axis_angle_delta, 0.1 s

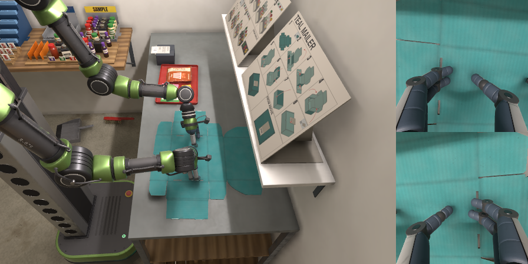R 563 -76 842, 21 4 -98, -4 -100 -5, 30, tips 0 -26 146, 12 25 146, -12 18 145. L 573 94 844, 21 -5 -98, -6 -100 4, 36, tips 0 26 145, 12 -25 147, -12 -29 147. Base. Camera 516 -656 1806, 6 64 -77, 100 -6 2

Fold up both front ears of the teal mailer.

right position: 0.3 -2.2 -0.4; rotation: -0.01 0.01 1.00 2.5; gripper: 3.8; thumb: 0.0 -0.1 -0.1; index: 0.0 0.0 0.0; middle: 0.0 1.6 0.4
left position: -0.5 -2.1 -0.6; rotation: -0.35 0.01 0.94 2.7; gripper: 3.3; thumb: 0.0 0.0 0.0; index: 0.0 0.0 0.0; middle: 0.0 0.7 0.1
base: 0.0 0.0 0.0
